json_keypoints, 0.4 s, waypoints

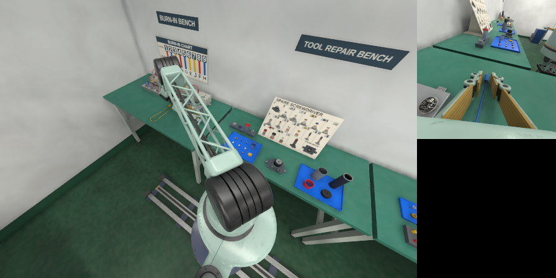R 589 -545 828, -87 -16 -47, -18 98 0, 26. Base. Camera 23 147 1648, 36 -52 -78, -82 -57 0
{"arm": {"points": [692.8, -525.4, 884.5, 593.1, -567.3, 827.8, 584.7, -522.4, 827.7]}, "base": [0.0, 0.0, 0.000]}

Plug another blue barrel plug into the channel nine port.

{"arm": {"points": [692.7, -525.1, 884.9, 590.7, -554.6, 828.0, 587.1, -535.0, 827.9]}, "base": [0.1, 0.0, 0.000]}
